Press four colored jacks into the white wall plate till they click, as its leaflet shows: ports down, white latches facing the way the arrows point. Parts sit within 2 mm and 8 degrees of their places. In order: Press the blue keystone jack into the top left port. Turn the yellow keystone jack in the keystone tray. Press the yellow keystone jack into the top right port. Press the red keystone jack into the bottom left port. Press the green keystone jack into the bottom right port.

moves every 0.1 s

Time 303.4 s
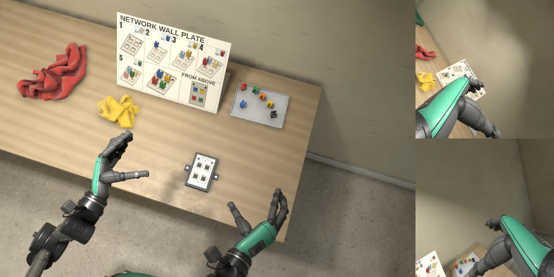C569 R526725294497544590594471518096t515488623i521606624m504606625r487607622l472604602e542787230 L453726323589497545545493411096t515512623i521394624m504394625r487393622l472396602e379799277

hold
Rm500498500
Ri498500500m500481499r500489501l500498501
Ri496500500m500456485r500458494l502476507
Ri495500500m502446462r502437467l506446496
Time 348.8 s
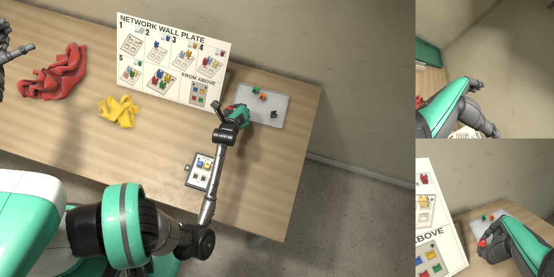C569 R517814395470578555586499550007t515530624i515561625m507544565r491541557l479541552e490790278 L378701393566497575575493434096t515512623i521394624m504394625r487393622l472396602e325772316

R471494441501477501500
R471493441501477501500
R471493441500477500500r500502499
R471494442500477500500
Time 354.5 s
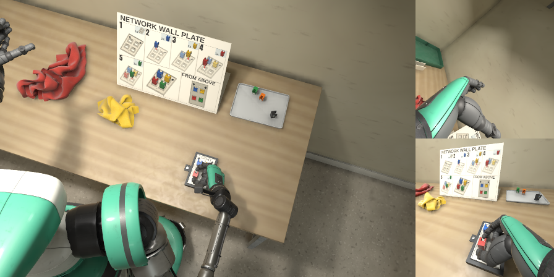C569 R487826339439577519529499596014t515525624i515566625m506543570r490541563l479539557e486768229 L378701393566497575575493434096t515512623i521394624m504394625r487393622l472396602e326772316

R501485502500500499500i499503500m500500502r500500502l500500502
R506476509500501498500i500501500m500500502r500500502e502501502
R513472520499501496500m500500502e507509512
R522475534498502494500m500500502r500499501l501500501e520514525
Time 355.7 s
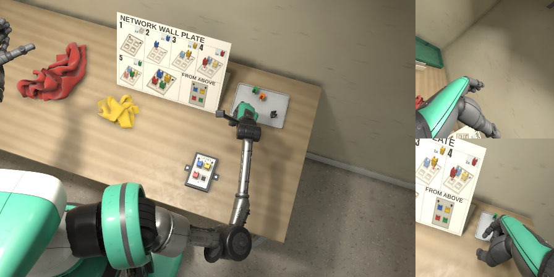C569 R522813391471595513540500592015t515525624i515568626m507544574r490540566l479539559e514771275 L378701393566497575575493434096t515512623i521394624m504394625r487393622l472396602e325772316

R539498559495505489500
R538498556495505489500
R535499551496504489500
R530500545496504491500
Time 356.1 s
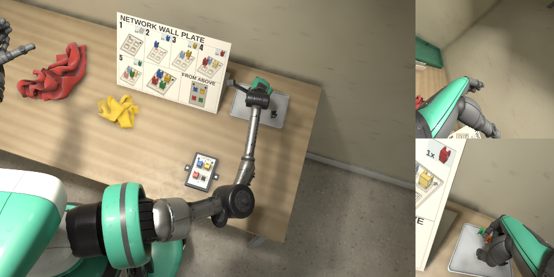C569 R538813413485599507546501589015t515525624i515568626m507544574r490540566l479539559e516764302 L378701393566497575575493434096t515512623i521394624m504394625r487393622l472396602e326772316

R525503538497503492500
R518505530498502493500
R511507519498501495500
R505506511
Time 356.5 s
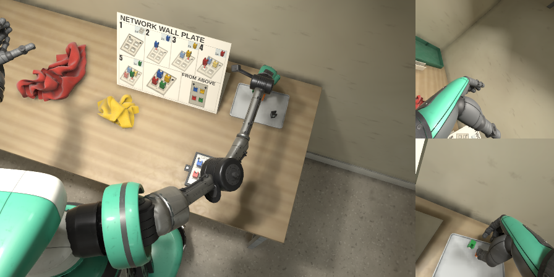C569 R546814424492600504549501587015t515525624i515568626m507544574r490540566l479539559e509760320 L378701393566497575575493434096t515512623i521394624m504394625r487393622l472396602e326772316

R501505505
hold
hold
hold
hold
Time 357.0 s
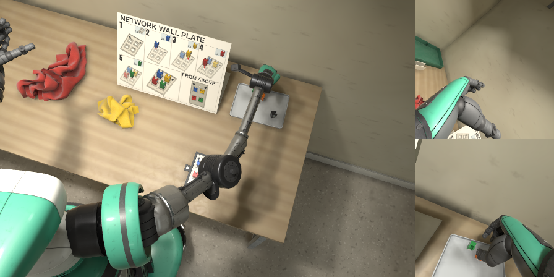C569 R546815425493600504548500587015t515525624i515568626m507544574r490540566l479539559e507759323 L378701393566497575575493434096t515512623i521394624m504394625r487393622l472396602e325772316

hold
hold
R499505501t500498500i500502500
R498511502
R496518503
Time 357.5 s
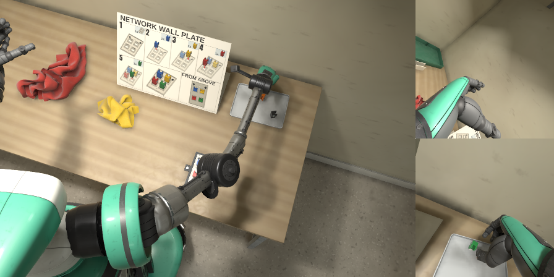C569 R545818425492600504548500588018t515524624i515569626m507544575r490540566l479539559e506759324 L378701393566497575575493434096t515512623i521394624m504394625r487393622l472396602e325772316

R496523504
R497524503500499499500
R499520501
R500514500
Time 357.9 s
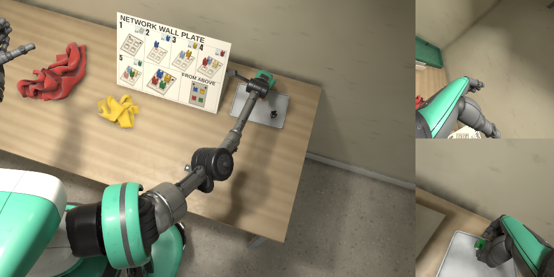C569 R544826426493600504547500588018t515524624i515570626m507544575r490540566l479539559e502760328 L378701393566497575575493434096t515512623i521394624m504394625r487393622l472396602e325772316

R500509500
R499505500
hold
hold
hold
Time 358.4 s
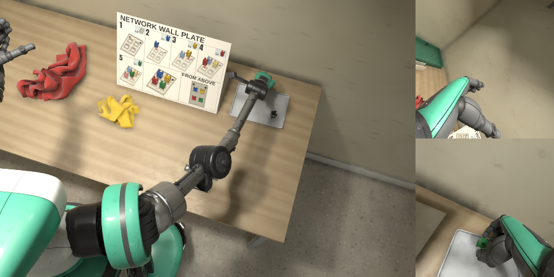C569 R544828426493600504547500588018t515524624i515570626m507544575r490540566l479539559e501759329 L378701393566497575575493434096t515512623i521394624m504394625r487393622l472396602e325772316

Rt501503500i500497500
Rt500505500i500494500
hold
Rt500504500i500494500
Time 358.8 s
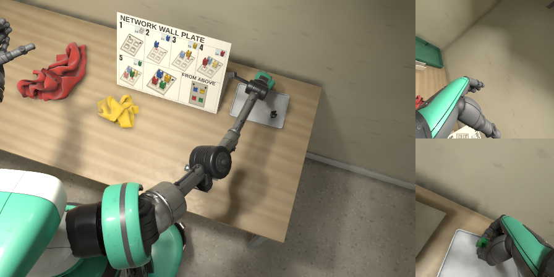C569 R544828426493600504548500588011t515528624i515564626m507544575r490540566l479539559e501759329 L378701393566497575575493434096t515512623i521394624m504394625r487393622l472396602e325772316

Rt500504500i500494500
Rt500504500i501494500
Rt500502500i500496499
Rt500506498i501493497m500500498r500500498l500500499
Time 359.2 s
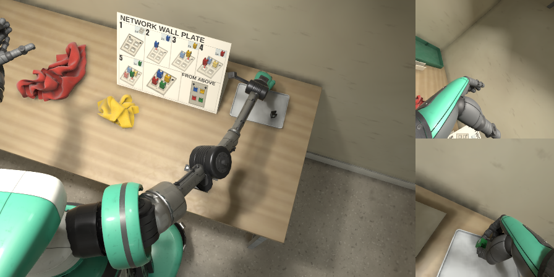C569 R544828426493600504548500588008t515529625i515561626m507544575r490540566l479539559e501759329 L378701393566497575575493434096t515512623i521394624m504394625r487393622l472396602e325772316

Rt501511497i502489496m500500497r500500497l500500497
Rt501512496m500500497
R500498500t501512497i502489497m500500497r500500497l501500497
R500490499m500500497r500500497
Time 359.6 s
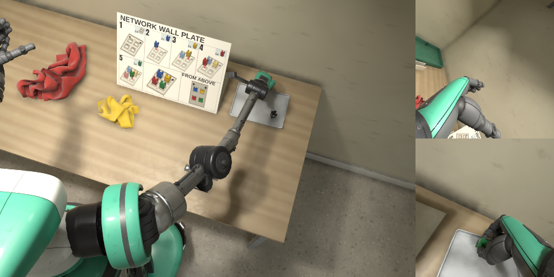C569 R544828426493600504548500588007t515530624i516561626m507544571r490540562l479539556e501759329 L378701393566497575575493434096t515512623i521394624m504394625r487393622l472396602e325772316

R500481498500497500500m500500497l501501498
R497474492500491500500i501488496m500500497r500500497l500500498
R492473485501483501500
R487480476501474500500m500500497r499500497l500500498
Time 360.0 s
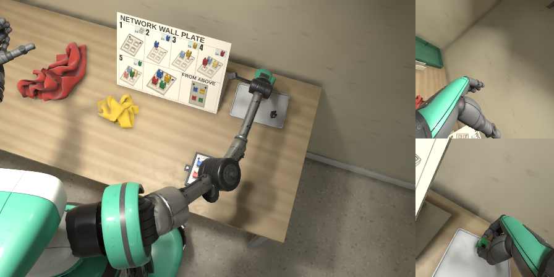C569 R542818422493600503533499594007t515530624i515560626m507544567r491540559l479539553e507761321 L378701393566497575575493434096t515512623i521394624m504394625r487393622l472396602e325772316

R483487470501467500500
R481493467500463500500t502512497m500500497r500501498l500501498
R480494466500462501500
R479496466500461501500m500501498r500501499l500501499
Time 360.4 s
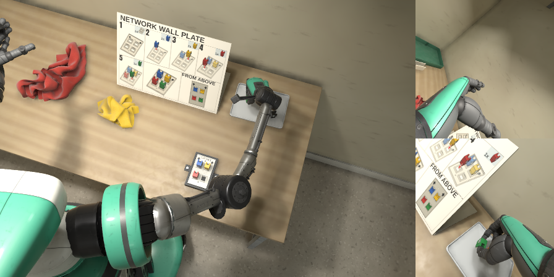C569 R534816408493600499483500598007t515530624i515560626m507544564r490541557l479541551e514762309 L378701393566497575575493434096t515512623i521394624m504394625r487393622l472396602e325772316

R479496466500461501500
R478496466500461501500
R478496465500461501500t501512497r499502499l500501500
R479496465500461501500
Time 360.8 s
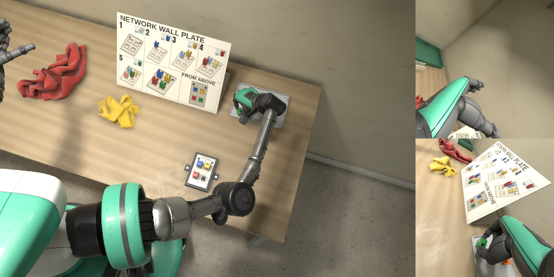C569 R526815394494600495434500575008t515530624i515560626m507545563r490542556l478542551e517762304 L378701393566497575575493434096t515512623i521394624m504394625r487393622l472396602e325772316

R479496466500461501500
R478496465500461500500
R478496465500461500500
R478496465500461501500e505494494
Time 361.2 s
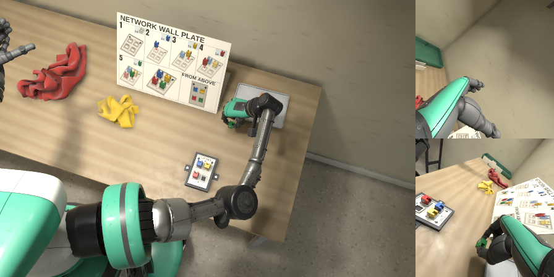C569 R518813380498600493405500530008t515530624i515560626m507545563r490543556l478542551e518761301 L378701393566497575575493434096t515512623i521394624m504394625r487393622l472396602e325772316

R478496465499462501500
R478497465499462500500
R479497465500461500500e508489492
R479496465500461500500e511482492
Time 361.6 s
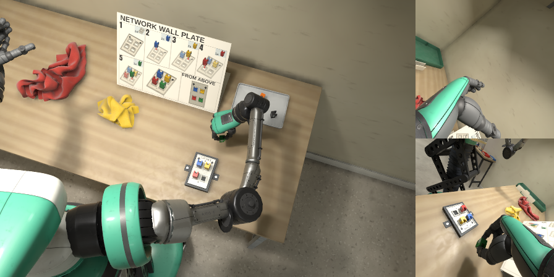C569 R509812365502600493403500477008t515530624i515560626m507545563r490543556l478542551e521758298 L378701393566497575575493434096t515512623i521394624m504394625r487393622l472396602e326772316

R479496465500461500500e514473493
R478496465500462500500e514467495
R478496464499462501500e512467498
R479496465499462500500e510465500
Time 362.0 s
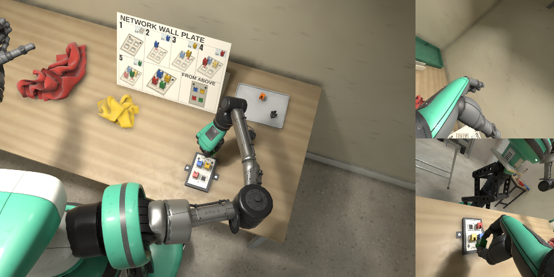C569 R501810351506600495428500430008t515530624i515560626m507545563r490543556l478542551e526746295 L378701393566497575575493434096t515512623i521394624m504394625r487393622l472396602e325771316

R480498467499464500500e508465503
R482503471500468500500e504476504
R485510475500473501500
R490520481499481501500
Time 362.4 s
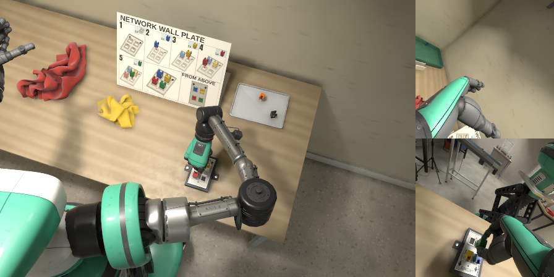C569 R495812340507600497464500407008t515530624i515560626m507545563r490543556l478542551e529736296 L378701393566497575575493434096t515512623i521394624m504394625r487393622l472396602e326771316

R493527487499488501500
R496523494500494500500
R498516498
R500508500
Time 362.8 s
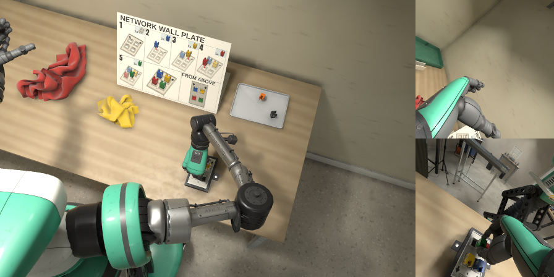C569 R493821338507600498471500404008t515530624i515560626m507545563r490543556l478542551e527744295 L378701393566497575575493434096t515512623i521394624m504394625r487393622l472396602e325772316

hold
R500500500500500500500
R500500500
hold
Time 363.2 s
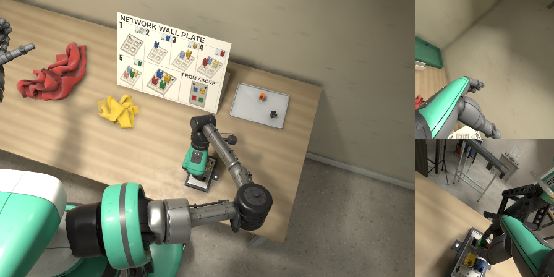C569 R493821337507600498471500404008t515530624i515560626m507545563r490543556l478542551e527745295 L378701393566497575575493434096t515512623i521394624m504394625r487393622l472396602e325772316

hold
hold
R501500499
R501502498
R502503496499500500500
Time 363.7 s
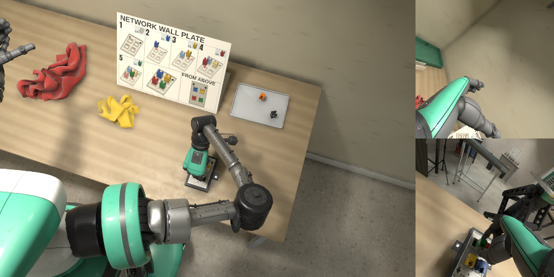C569 R494822337507600497471500404008t515530624i515560626m507545563r490543556l478542551e527744295 L378701393566497575575493434096t515512623i521394624m504394625r487393622l472396602e325772316

R502504496
R502504496499500499500
R502504496
R502503497
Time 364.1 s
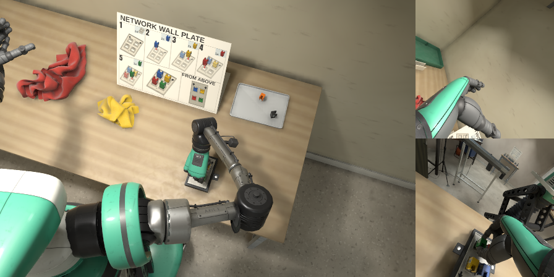C569 R495824335508600496471499404008t515530624i515560626m507545563r490543556l478542551e527744294 L378701393566497575575493434096t515512623i521394624m504394625r487393622l472396602e325772316

R501503499
R500503500
R500503500
R500504499
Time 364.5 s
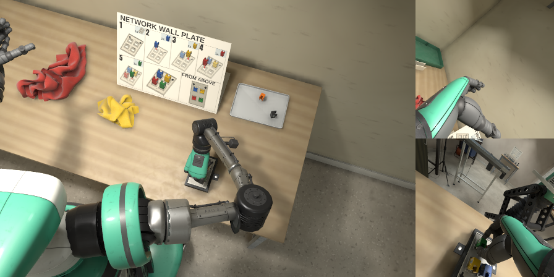C569 R495825335508600496471499404008t515530624i515560626m507545563r490543556l478542551e527745294 L378701393566497575575493434096t515512623i521394624m504394625r487393622l472396602e325772316

R500505499
hold
R500501500
hold
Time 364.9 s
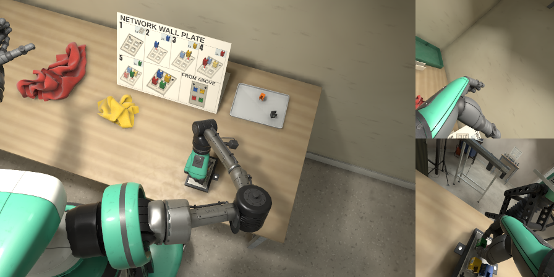C569 R495826335508600496471499404008t515530624i515560626m507545563r490543556l478542551e526746294 L378701393566497575575493434096t515512623i521394624m504394625r487393622l472396602e325772316

hold
Rt500514496i502487496
Rt502525491i505476490m500499501r500500501l501499501
Rt504537482i507464480
R500502500t505538481i508463479
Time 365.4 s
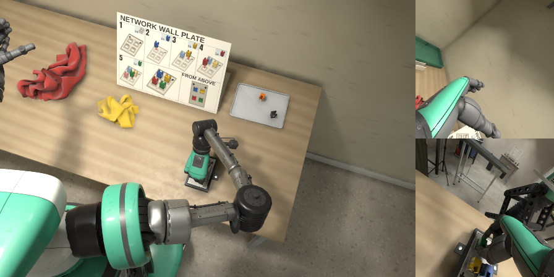C569 R495826335508600496471499404006t515531624i515560626m507545564r490543557l478541552e526746294 L378701393566497575575493434096t515512623i521394624m504394625r487393622l472396602e325772316

R500505500t505538481i508462478m500500499r500500499l500500499
R500507499
R500509499l500501499
R500511499
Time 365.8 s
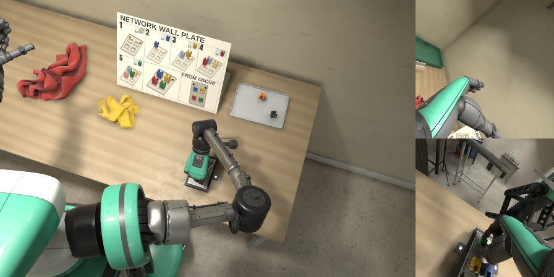C569 R495827335508600497471499404005t515532624i516560626m507545563r490542556l478542551e526747294 L378701393566497575575493434096t515512623i521394624m504394625r487393622l472396602e325772316

R500512499
R501500500
hold
hold
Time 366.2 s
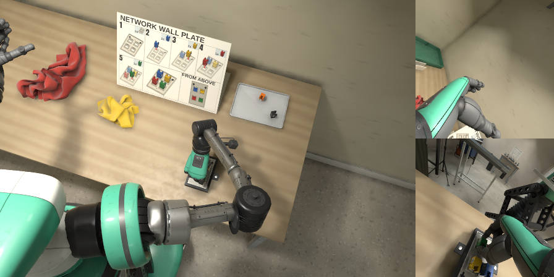C569 R495827335508600496471499404005t515532624i516560625m507545563r490542556l478542551e526747294 L378701393566497575575493434096t515512623i521394624m504394625r487393622l472396602e325772316

hold
hold
hold
R500500500
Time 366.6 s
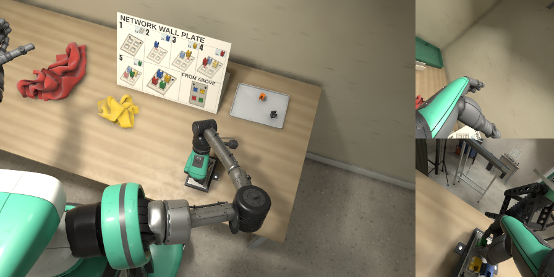C569 R495827335508600496471499404005t515532624i516560625m507545563r490542556l478542551e526747294 L378701393566497575575493434096t515512623i521394624m504394625r487393622l472396602e325772316

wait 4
R500500500
hold
hold
Rt503528489i505471487
Rt501508498i501491498
Rt500499500i500501500
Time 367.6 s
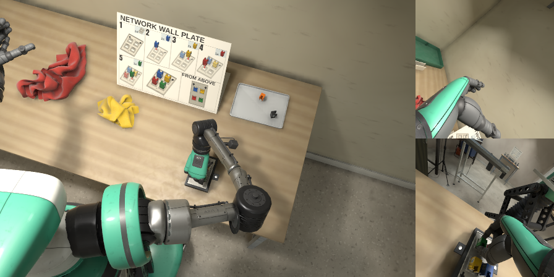C569 R495826335508600496471499404006t515531624i516561626m507545563r490542556l478542551e526747294 L378701393566497575575493434096t515512623i521394624m504394625r487393622l472396602e325772316

Rt500499500
Rt500499499i500501499
Rt500498500i500502500
Rt500495500i499506500m500500502r500499502l500499501
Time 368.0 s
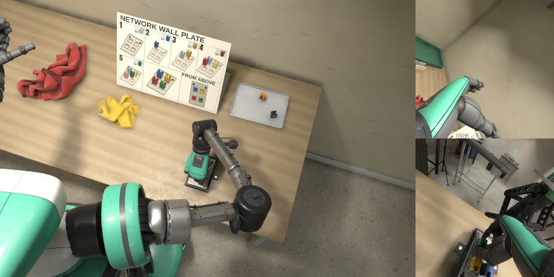C569 R495827335508600496471499404010t515528624i516563626m507544563r490542556l478542551e526747294 L378701393566497575575493434096t515512623i521394624m504394625r487393622l472396602e325772316

Rm500500504r500499504l500498504
Rt500499500m500499504l501497504
Ri500500499m499499507r500499506l501499505
R500498500i500499500
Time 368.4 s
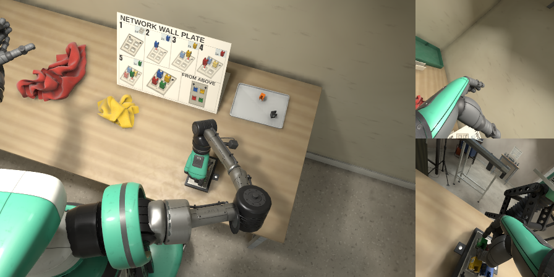C569 R495827335508600496471499404015t515525624i515568625m507543568r490541561l478539555e526747294 L378701393566497575575493434096t515512623i521394624m504394625r487393622l472396602e325772316

R500493499m500501504r500499505l500500503
R500486499m500500502r500500502
R499480497m500500502r500500502l500500502
R497476496m500500502
